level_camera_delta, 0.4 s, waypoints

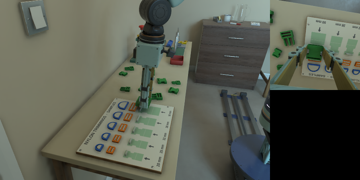R 48 422 701, -5 100 2, -27 0 -96, 58. Camera 484, 0 48 88, 100 -1 0

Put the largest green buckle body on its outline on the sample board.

R511504490499500498494
